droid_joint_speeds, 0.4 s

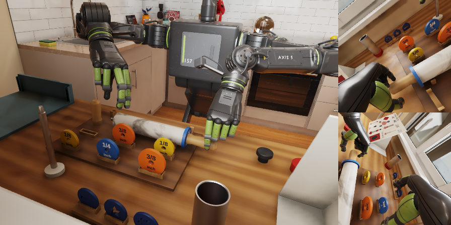R joints 100 32 -85 78 96 -54 -12, 615 -71 155, 22 4 -98, 54 82 16, 89, tips 15 -5 125, 24 99 126, 6 99 125, -10 40 66, -22 39 60. L joints 96 48 -94 110 62 -69 71, 526 159 50, -1 -10 -99, -100 -1 1, 30, tips 15 -16 124, 15 -77 125, 6 -44 75, -10 -40 66, -21 -39 60. Torso joints 327. Camera 1047 240 378, -84 -32 -44, -38 93 4

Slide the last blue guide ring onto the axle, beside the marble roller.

[-0.12, -0.22, 0.17, -0.47, 0.24, -0.18, -1.10, 0.07, 0.000, 0.000, 0.000, 0.000, 0.000, 0.000, 0.000, 0.000, 0.000, 0.000, 0.000, 0.000, 0.000, 0.000, 0.000, 0.00, 0.00, 0.00, 0.00, 0.00, 0.00, 0.00, 0.69, 0.000, 0.000, 0.000, 0.000, 0.000, 0.000, 0.000, 0.000, 0.000, 0.000, 0.000, 0.000, 0.000, 0.000, 0.000, 0.000]
